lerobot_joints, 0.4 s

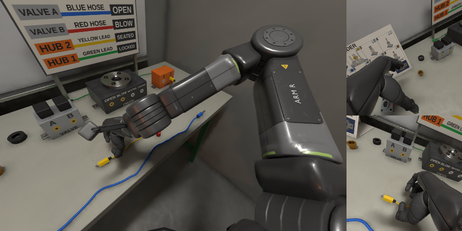R joints 127 39 -115 133 -121 55 -73, 429 -40 56, -4 31 -95, 99 12 -1, 17, tips 17 25 106, 17 70 107, 7 44 74, -10 41 66, -22 39 59. L joints 124 81 -72 123 -85 88 -120, 413 302 240, 5 -31 -95, -99 -17 0, 96, tips 15 12 123, 21 -106 124, 4 -106 125, -13 -107 122, -28 -104 102. Torso joints 171. Base. Head -33 36. Camera 157 -47 434, 56 -44 -70, -54 -84 10
{"right_j1.pos": 127.4, "right_j2.pos": 38.7, "right_j3.pos": -115.1, "right_j4.pos": 132.9, "right_j5.pos": -121.3, "right_j6.pos": 55.0, "right_j7.pos": -72.9, "right_grip.pos": 18, "right_thumb_x.pos": 17.0, "right_thumb_y.pos": 24.6, "right_thumb_z.pos": 106.3, "right_index_x.pos": 17.3, "right_index_y.pos": 69.9, "right_index_z.pos": 107.1, "right_middle_x.pos": 6.6, "right_middle_y.pos": 43.8, "right_middle_z.pos": 74.1, "right_ring_x.pos": -9.7, "right_ring_y.pos": 40.5, "right_ring_z.pos": 65.9, "right_little_x.pos": -21.6, "right_little_y.pos": 39.3, "right_little_z.pos": 59.4, "left_j1.pos": 124.3, "left_j2.pos": 80.7, "left_j3.pos": -71.8, "left_j4.pos": 122.9, "left_j5.pos": -84.7, "left_j6.pos": 88.0, "left_j7.pos": -119.5, "left_grip.pos": 100, "left_thumb_x.pos": 15.1, "left_thumb_y.pos": 12.0, "left_thumb_z.pos": 123.1, "left_index_x.pos": 21.1, "left_index_y.pos": -105.7, "left_index_z.pos": 124.2, "left_middle_x.pos": 4.0, "left_middle_y.pos": -106.2, "left_middle_z.pos": 125.3, "left_ring_x.pos": -12.5, "left_ring_y.pos": -106.9, "left_ring_z.pos": 121.6, "left_little_x.pos": -28.1, "left_little_y.pos": -104.4, "left_little_z.pos": 102.2, "t1.pos": 170.8, "forward.pos": 0.0, "left.pos": 0.0, "turn_left.pos": 0.0, "pan.pos": -33.0, "tilt.pos": 35.9}

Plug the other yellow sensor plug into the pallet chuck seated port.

{"right_j1.pos": 121.2, "right_j2.pos": 33.0, "right_j3.pos": -115.2, "right_j4.pos": 131.7, "right_j5.pos": -129.2, "right_j6.pos": 56.9, "right_j7.pos": -66.9, "right_grip.pos": 18, "right_thumb_x.pos": 17.1, "right_thumb_y.pos": 24.7, "right_thumb_z.pos": 106.3, "right_index_x.pos": 17.3, "right_index_y.pos": 69.8, "right_index_z.pos": 107.2, "right_middle_x.pos": 6.7, "right_middle_y.pos": 43.5, "right_middle_z.pos": 73.7, "right_ring_x.pos": -9.7, "right_ring_y.pos": 40.5, "right_ring_z.pos": 66.0, "right_little_x.pos": -21.1, "right_little_y.pos": 39.1, "right_little_z.pos": 59.4, "left_j1.pos": 124.4, "left_j2.pos": 80.6, "left_j3.pos": -71.8, "left_j4.pos": 122.9, "left_j5.pos": -84.7, "left_j6.pos": 88.0, "left_j7.pos": -119.5, "left_grip.pos": 100, "left_thumb_x.pos": 15.0, "left_thumb_y.pos": 12.0, "left_thumb_z.pos": 123.1, "left_index_x.pos": 21.1, "left_index_y.pos": -105.7, "left_index_z.pos": 124.2, "left_middle_x.pos": 4.0, "left_middle_y.pos": -106.2, "left_middle_z.pos": 125.3, "left_ring_x.pos": -12.5, "left_ring_y.pos": -106.9, "left_ring_z.pos": 121.5, "left_little_x.pos": -28.1, "left_little_y.pos": -104.4, "left_little_z.pos": 102.2, "t1.pos": 170.8, "forward.pos": 0.1, "left.pos": 0.1, "turn_left.pos": 0.0, "pan.pos": -32.9, "tilt.pos": 35.9}
